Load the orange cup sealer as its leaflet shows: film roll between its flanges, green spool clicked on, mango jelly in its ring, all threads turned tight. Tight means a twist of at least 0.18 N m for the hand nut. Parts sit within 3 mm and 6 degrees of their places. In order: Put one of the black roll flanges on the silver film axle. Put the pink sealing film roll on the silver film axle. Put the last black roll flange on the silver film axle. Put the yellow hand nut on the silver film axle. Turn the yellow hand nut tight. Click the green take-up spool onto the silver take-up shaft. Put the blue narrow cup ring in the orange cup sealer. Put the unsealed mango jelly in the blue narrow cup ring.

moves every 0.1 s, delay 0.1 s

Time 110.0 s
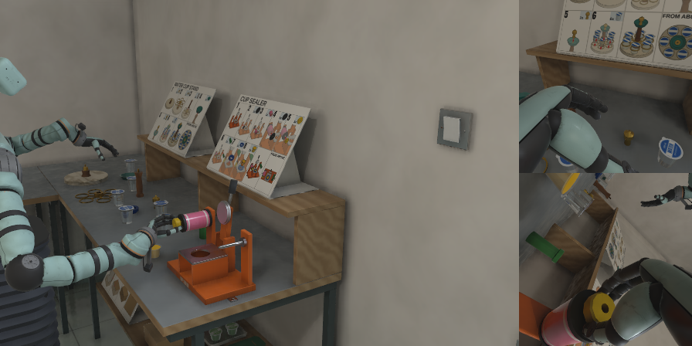C516 R439647617584501554451459577031t511516604i518560605m503561606e359649528 L355621736568571479470500405076t513505604i518417606m503416605e251616745

R499500500547502526500
R499499500547501527500
R499499501546501527500i499492498
R499499501546501527500
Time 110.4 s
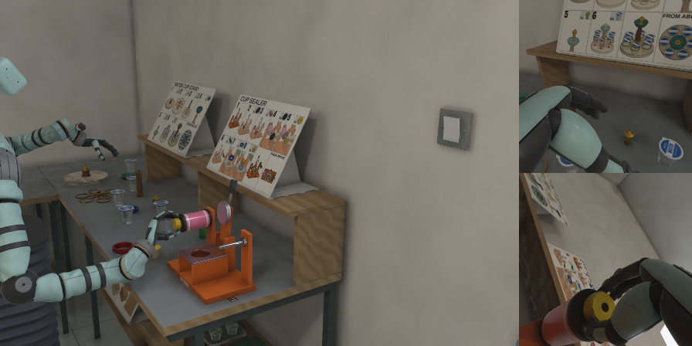C516 R439647617585500553483405527031t512517604i518561605m503561605e346664547 L355621736568570479470500405076t513505604i518417606m503416605e251616745

R499499500547501527500
R499500500544501525500
R498500501528501516500
R498500501511500507500t501510498i499494499m501496499
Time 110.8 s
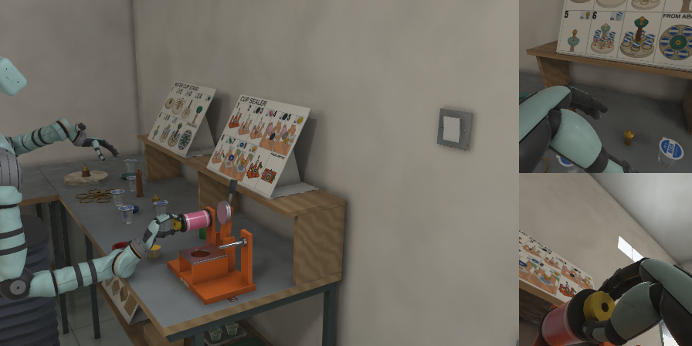C516 R439647617585500553522409465031t512517604i518561605m503561605e334669567 L355621736568570479470500405076t513505604i518417606m503416605e251616745

R499500500504500502500t501503500i500498500m500498500
R499500500498500499500t501499500i500501500m500499500
R499500500481500490500t501498500i500501500m500501500
R499500500463500479500t501498500i500501500m500502500
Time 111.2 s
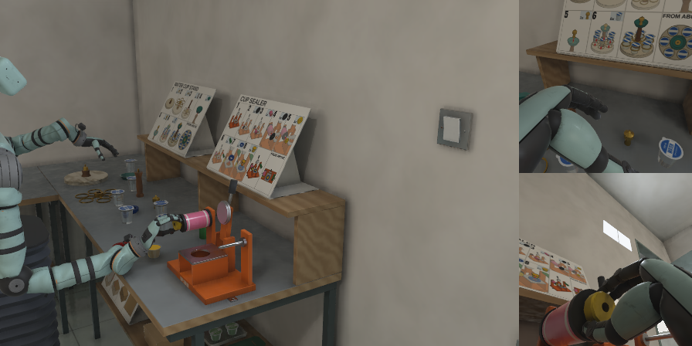C516 R439647617585500553521409465034t512516604i518562605m503562606e336669564 L355621736568570479470500405076t513505604i518417606m503416605e251616745

R500500499455500474500t500497500i500502500
R500500498454500473500t500495500i500505500m500506499
R500499499454500473500i500505500
R500499499453499474500
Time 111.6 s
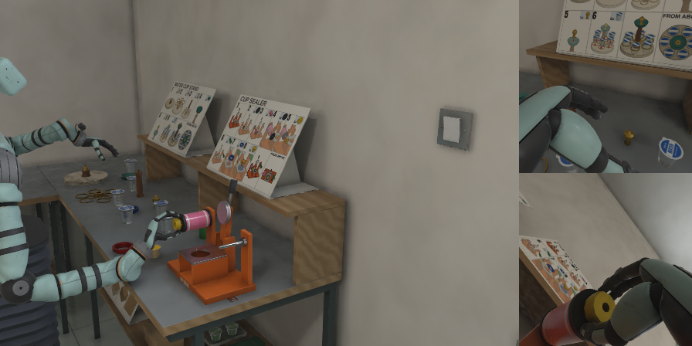C516 R439647617585499552476410538043t513512604i518567605m503568605e349661543 L355621736568570479470500405076t513505604i518417606m503416605e251616745

R500499499453499474500m501501500
R500499499453500473500
R499499499453500473500
R499498499453499474500
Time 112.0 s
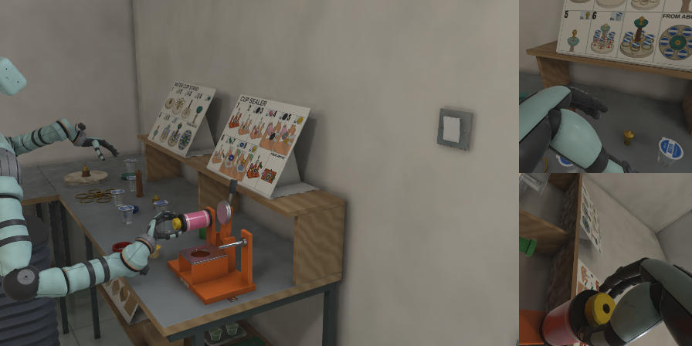C516 R439647617585500552451463579046t513510604i518568605m504569605e362644524 L355621736568570479470500405076t513505604i518417606m503416605e251616745

R499498499453499474500
R499498501455499474500
R499497501458499476500
R500497499461500478500e542413513
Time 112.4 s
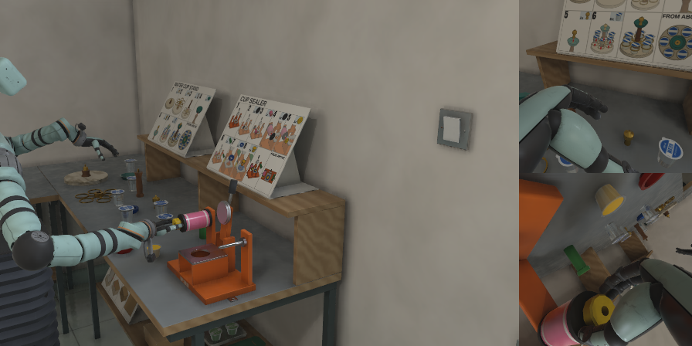C516 R439648618584499554452542577046t513510604i518568605m504569605e381609518 L355621736568571479470500405076t513505604i518417606m503416605e251616745

R501496496461502477500e531436521
R500498495457502476500e524460523
R499499496453501476500
R498500499452500475500
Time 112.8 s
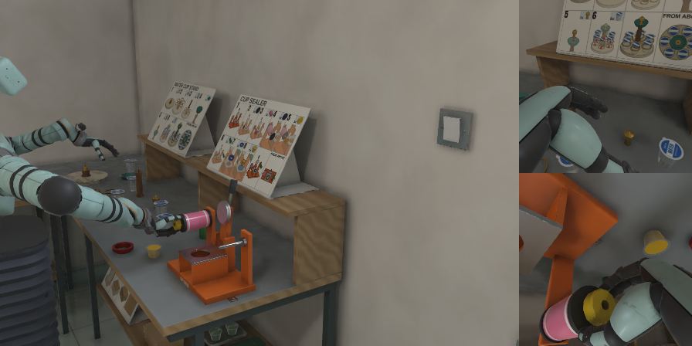C516 R440646617585498552481592535046t513510604i518568605m504569605e392590527 L355621736568571479470500405076t513505604i518417606m503416605e251616745

R498500501452500475500
R498499502453501474500
R498499503454501474500t500506500i500495500m500495500
R498499503454501473500
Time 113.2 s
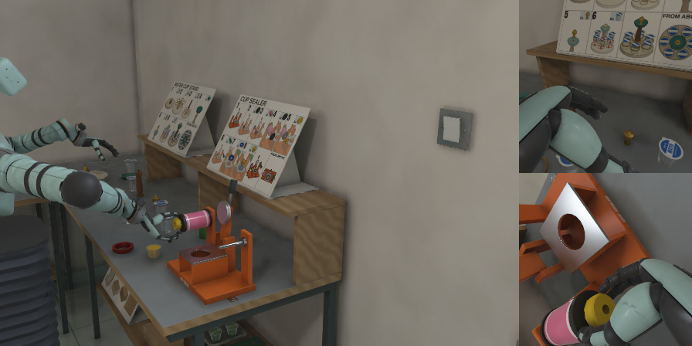C516 R440646616585500553522591465046t513510604i518568605m504569605e401597540 L355621736568571479470500405076t513505604i518417606m503416605e251616745

R498499503464501479500i500495500m500495500
R498499503484501490500t500504500i500495500m500495500
R498501501t500499500i500494500m500495500
R498500500500500500500t500499500i500499500m499500500
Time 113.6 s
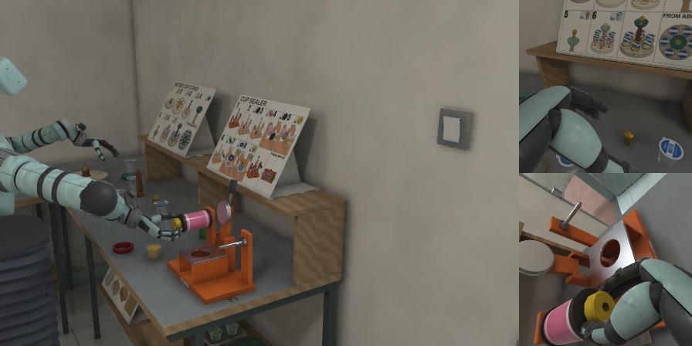C516 R439646617585500553542561433034t513515604i518562606m504562605e403603547 L355621736568570479470500405076t513505604i518417606m503416605e251616745

Rt500505499i499497499m500499499
Rt501511498i499493498m500498499
R499499500511500506500t501514498i499490498m500496499
R499500499530500517500
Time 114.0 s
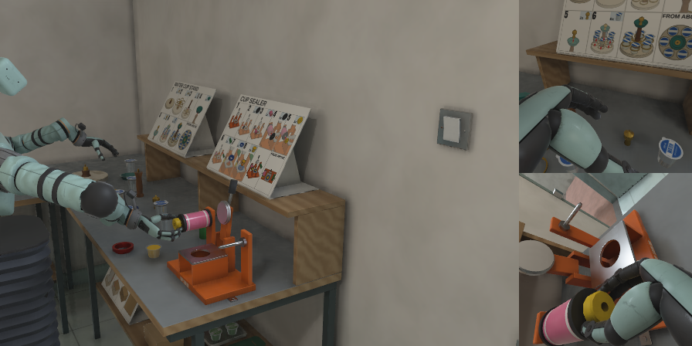C516 R439647617585500553541563434032t513517604i518562605m503562605e403602546 L355621736568570479470500405076t513505604i518417606m503416605e251616745

R499500499543500524500i500489498m500495499
R499499499546500527500t500513497i500490498m500496499
R500499499546499527500t500514497
R500499499546499527500t501514497i499491498m500498499
